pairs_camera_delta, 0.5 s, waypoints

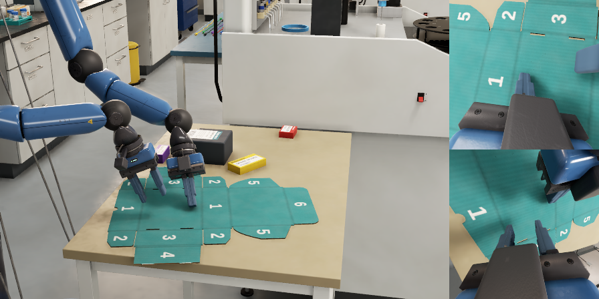R -182 110 1582, 36 87 35, 93 -34 -11, 43. L -85 138 1634, 17 95 -26, -98 19 2, 0. Base. Camera 746, -1 -93 -37

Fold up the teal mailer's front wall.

R: position x=-40 y=-8 z=-19 rotation rx=-0.4 ry=-2.8 rz=+7.0 grip=+23 | L: position x=-3 y=+10 z=+3 rotation rx=+0.3 ry=-0.1 rz=+0.7 grip=+1 | base forward=+0 left=+0 turn_left=+0.0
